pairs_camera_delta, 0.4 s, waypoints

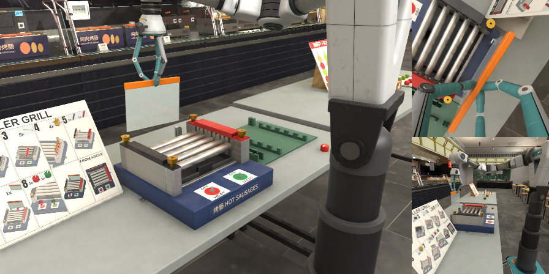R -167 -173 1135, -3 94 35, -70 -27 66, 6, tips 0 -15 199, 6 3 197, -5 3 198. Base. Camera 1326, -2 -93 -37

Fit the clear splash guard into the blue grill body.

position x=-2 y=+11 z=+1 rotation rx=-0.1 ry=-0.1 rz=+0.3 grip=+19 thumb thumb_x=+0 thumb_y=+30 thumb_z=-12 index index_x=-13 index_y=-22 index_z=-10 middle middle_x=+13 middle_y=-23 middle_z=-10 | base forward=+0 left=+0 turn_left=+0.0
